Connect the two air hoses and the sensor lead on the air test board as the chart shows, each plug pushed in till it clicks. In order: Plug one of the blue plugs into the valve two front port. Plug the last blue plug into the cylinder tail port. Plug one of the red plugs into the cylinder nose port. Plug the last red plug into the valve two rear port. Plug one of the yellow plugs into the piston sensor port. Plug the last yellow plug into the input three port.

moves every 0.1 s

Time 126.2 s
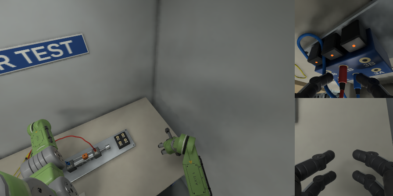C547 R527685330480591537588500548026t518479646i518521646m482521646r482480646e552640231 L356697299489582444599503485126t518583643i518418643m482475646r482528647e413618283

L502485507t500478504i500520504
L504476513t500484500i500514501
L506469518499501500500t500486500i500512500
L506465520496504501500t500485500i500511500
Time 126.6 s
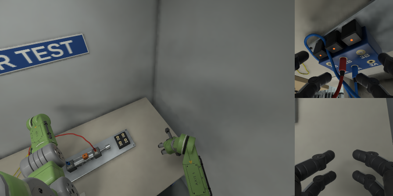C547 R527685330480591537588500548026t518479646i518521646m482521646r482480646e552640231 L357689305489582444599503484100t518557647i518441647m482473646r482528647e414614286

L508465520493507501500t500483500i500511500
L509468518490510502500t500485500i500512500
L507467517489513503500t500488500i500512500
L505465516488514504500t500488500i500512500
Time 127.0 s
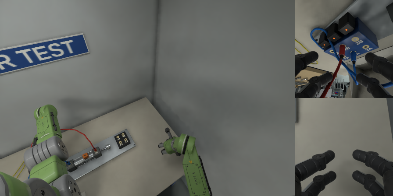C547 R528685330480591537588500548026t518479646i518521646m482521646r482480646e553640232 L361679310481575437596500472066t518537647i518455647m482474647r482528647e418611290

Re500499500 L503462514488515505500t500495500i500512500e513496510
L502461511488516507500t500495500i500512500e516501504
L500459508489516509500t500497499i500502499m500507498r500496499e518505498
L497455506489516511500t500492498i500507498m500515495r500488497e517505494
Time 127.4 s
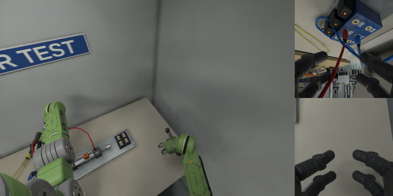C547 R528685330480591537588499548026t518479646i518521646m482521646r482480646e554639232 L361671309466564431589497454046t518530647i518468647m482477647r482527646e425613289

Re500504501 L496454504490517511500t500498500i500504500m500495499r500501500e510500500
L493456501490516511500m500485502
L489455498492515512500m500480503
L486459494493512511500m500484501
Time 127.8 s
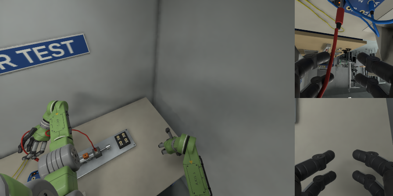C547 R528685330480590538588500548026t518479646i518521646m482521646r482480646e553640232 L356655308445550433577500437040t518527646i518471646m482473647r482527646e430615284

L481481478491509509500
L477485476493507507500
L479488478495506506500m500499500
L485491484496504504500m500502500
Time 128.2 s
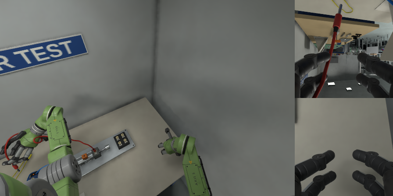C547 R527685330480591537588500548026t518479646i518521646m482521646r482480646e552640231 L346648299434537435570500429040t518527647i518472647m482466647r482528646e430618276

L492494490497502503500m500503500
L498496496m500504500
hold
Lm500503499
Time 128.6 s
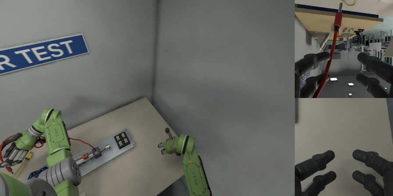C547 R527685330480591537588500548026t518479646i518521646m482521646r482480646e552640231 L344646297432534435569500428040t518527647i518472647m482469647r482528646e431619274

Lm500503499
L500499498m500503500
hold
L500499498
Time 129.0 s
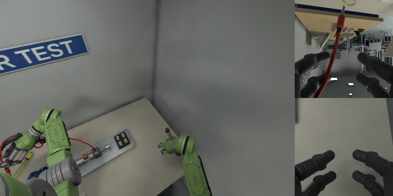C547 R527685330480591537588500548026t518479646i518521646m482521646r482480646e552640231 L344646297432534435569500428040t518527647i518472647m482472646r482528646e431619274

L500499498m500501500
hold
hold
hold
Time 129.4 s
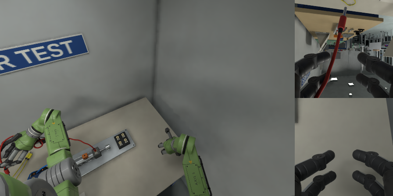C547 R527685330480591537588500548026t518479646i518521646m482521646r482480646e552640231 L344646296432534435569500428040t518527647i518472647m482473647r482528646e431619274

hold
L508501502497502498500t500495500i500505500m500505500r500496500
L517504506493505496500
L528507511489508493500t500495500i500505500m500505500r500496500
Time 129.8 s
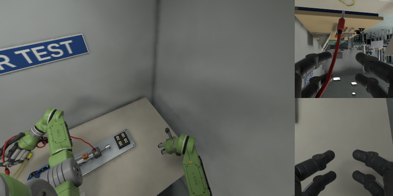C547 R527685330480591537588500548026t518479646i518521646m482521646r482480646e552640231 L347647298431533436566495425033t518524646i518475647m482476647r482525646e433619274

L536509514486510491500t500495500i500505500m500505500r500496500
L541511516484511489500t500495500i500505500m500505500r500496500
L541511516483511489500t500495500i500505500m500505500r500496500
L541510515482512489500t500495500i500505500m500505500r500496500
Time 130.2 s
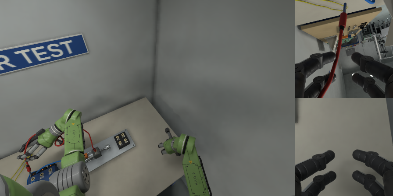C547 R527685330480591537588500548026t518479646i518521646m482521646r482480646e552640231 L362652305425530441551469420021t518518646i518481647m482481647r482521646e439621272

L541510514482512489500t500495500i500505500m500505500r500496500
L541509514483512489500t500495500i500505500m500506500r500496500
L540509513483512489500t500495500i500505500m500506500r500496500
L540508512482513490500t500495500i500505500m500506499r500496500
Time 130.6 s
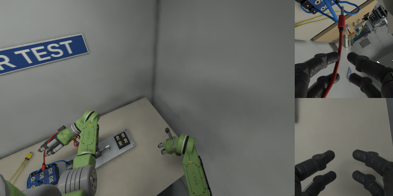C547 R527685330480591537588500548026t518479646i518521646m482521646r482480646e552640231 L379656312419528448529442424009t518511646i518486647m482487647r482516646e446622271

L539507512482513490500t500495500i500505500m500506499r500496500
L539506511482514490500t500495500i500505500m500506500r500496500
L538505510482514491500t500495500i500505500m500505500r500496500
L537504508482516491500t500495500i500505500m500505500r500496500
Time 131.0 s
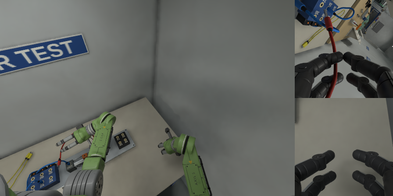C547 R527685330480591537588500548026t518479646i518521646m482521646r482480646e552640231 L395658317413527458505422438000t518505647i518491647m482493647r482511646e451622269

L536503507483517491500t500495500i500506500m500506500r500496501
L535502505484519492500i500507499m500506499r500496500
L534501502485520492500i500508498m500505499r500494500
L533500500486520491500i500508498m500504499r500493499
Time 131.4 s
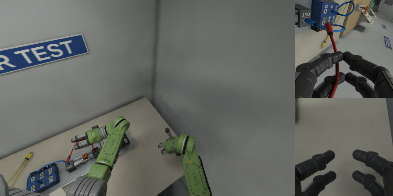C547 R527685330480591537588500548026t518479646i518521646m482521646r482480646e552640231 L410660320408530476481410460000t518504648i518492649m482496648r482509648e454622262

L532500499486520491500r500493499
L531501498485520492500t500495498i500506497r500496498
L531502497484519492500t500488494i500516492m500515493r500486493
L531503495482517491500t500479489i500529483m500527484r500474485
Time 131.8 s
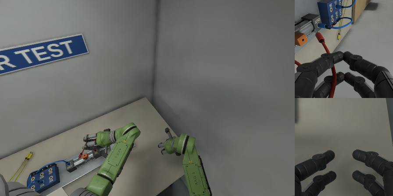C547 R527685330480591537588500548026t518479646i518521646m482521646r482480646e552640232 L423660321408538496462408488000t518504648i518493649m482495648r482507648e454620253

L531505493480514490500t500471482i500540473m500538473r500463475
L530509491478512490500t500471481i500542470m500539471r500462473
L529514490478510489500m500539471r500462473
L527519488479509488500t500472481
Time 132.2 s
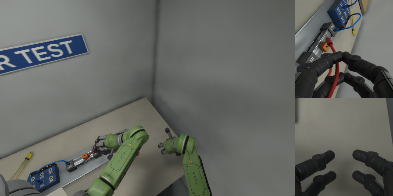C547 R527685330480591537588500548026t518479646i518521646m482521646r482480646e552640232 L436664318414551500451416524000t518502647i518493648m482497648r482506647e454618251

L526522487480508487500
L522525484480509487500
L519526482480510488500
L515527481479511489500
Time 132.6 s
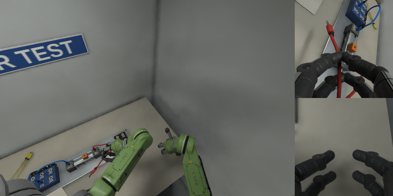C547 R527685330480591537588500548026t518479646i518521646m482521646r482480646e551640231 L446675312423564494443437553000t518502647i518493648m482497648r482506647e455617251

L513528480479511490500
L511529480479511491500
L510530480479511491500
L510531481480510490500
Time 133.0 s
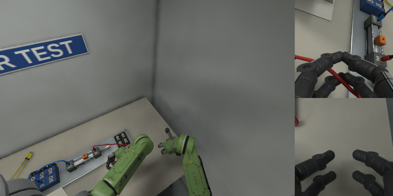C547 R527685330480591537588500548026t518479646i518521646m482521646r482480646e552640232 L451687303431570485448464577000t518502647i518493648m482497648r482506647e455620251

L509531481480509490500
L507529483482508491500
L505525486485507492500
L503518490490505494500
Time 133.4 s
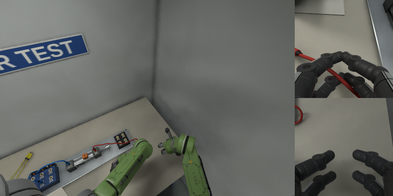C547 R527685330480591537588500548026t518479646i518521646m482521646r482480646e552640232 L455700296437573474455493589000t518502647i518493648m482497648r482506647e456624253

L502511493494503496500
L501505496497501498500
hold
L500500499
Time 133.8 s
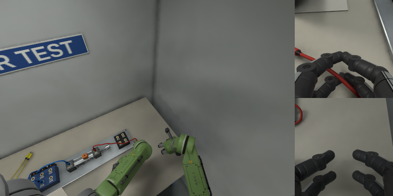C547 R527685330480591537588500548026t518479646i518521646m482521646r482480646e552640232 L455703294439574471457500590000t518502647i518493648m482497648r482506647e456625253

hold
hold
hold
L500500500
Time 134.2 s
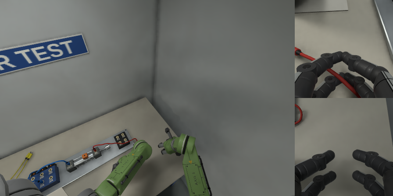C547 R527685330480591537588500548026t518479646i518521646m482521646r482480646e552640232 L455703294439574471457500590000t518502647i518493648m482497648r482506647e456625253

hold
L500500500
hold
hold
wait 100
